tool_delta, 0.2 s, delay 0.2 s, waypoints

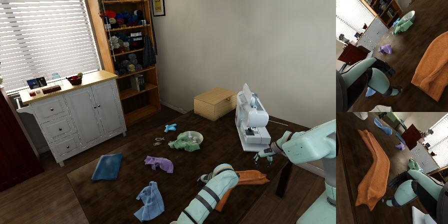R 450 766 751, 0 100 0, -94 0 35, 29, tips 12 18 104, 18 60 105, 4 60 105. L 118 727 579, -1 100 0, 61 0 -79, 35, tips 13 -16 104, 18 -63 106, 3 -63 105. Base. Camera 845, -4 47 88, 100 8 0

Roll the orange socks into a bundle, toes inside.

R507495518500500481499t500500500i500500500m500500500 L500500500t500500500i500499500m500499500 B500500500
